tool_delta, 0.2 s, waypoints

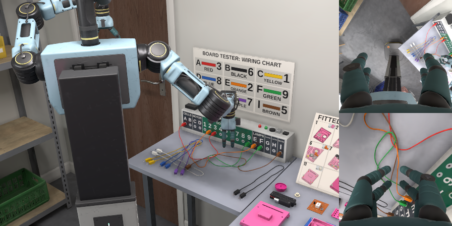R 223 848 1552, 1 100 0, 14 0 99, 18, tips 19 -17 131, 19 17 131, -19 17 131, -19 -17 131. L -306 406 1702, 0 100 0, 99 0 11, 112, tips 19 66 131, 19 -66 131, -19 -66 131, -19 66 131. Base. Camera 936, -2 40 91, 100 5 0

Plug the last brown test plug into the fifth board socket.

R538491499501500547501t500499500i500500500m500500500r500500500 B500500500
